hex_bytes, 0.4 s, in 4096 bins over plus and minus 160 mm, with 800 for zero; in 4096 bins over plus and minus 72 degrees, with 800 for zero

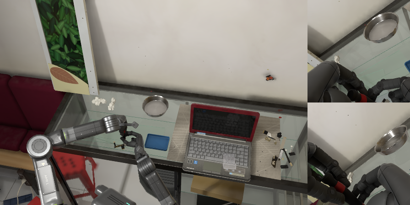R -210 1341 969, -86 14 50, 50 0 86, 11, tips 15 32 124, 24 57 125, 6 57 125, -10 43 56, -22 42 51. L -212 1298 968, 0 100 0, -8 0 -100, 11, tips 15 -32 125, 24 -59 126, 7 -58 126, -10 -40 66, -22 -39 59. Camera 1422, -3 75 66, 100 5 0

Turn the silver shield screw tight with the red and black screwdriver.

800800800800800800FFF7F38047F580780F800800800800800800800800800800800800800800800800FFF80779D7DA7F982E7F77FA8217F08018037CC8077F37E2
